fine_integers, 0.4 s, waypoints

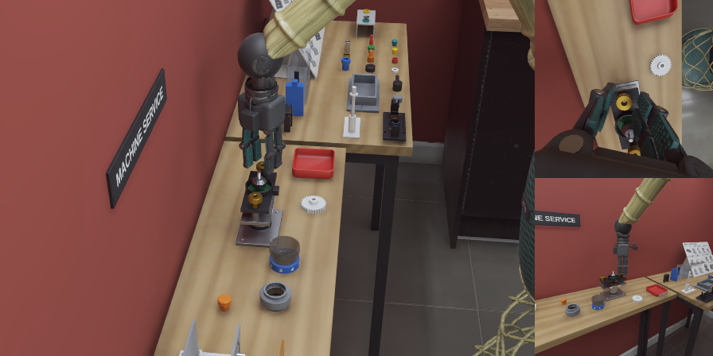R 718 -88 137, 0 -1 -100, -87 49 0, 38. Camera 586 1256 1002, 8 -83 -56, -100 -9 -1
71760,-8783,13655,15756,-27085,98,3829

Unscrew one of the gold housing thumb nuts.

71735,-8737,13336,15800,-27067,177,1929
